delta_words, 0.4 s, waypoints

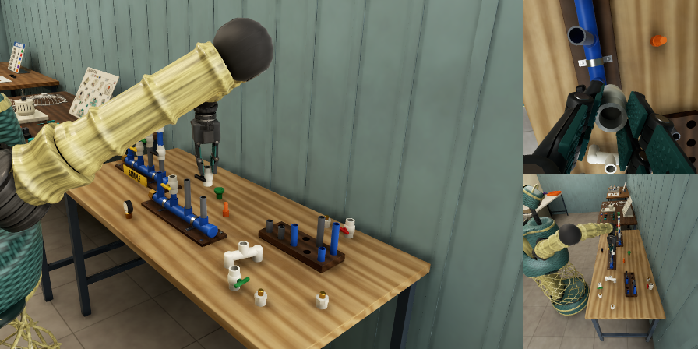R -158 493 1316, 1 100 1, 96 -1 28, 25. Base. Camera 720, 1 36 93, 100 -3 0

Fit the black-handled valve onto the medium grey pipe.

R left 14 down 6 near 15 tipnear 1 close 25
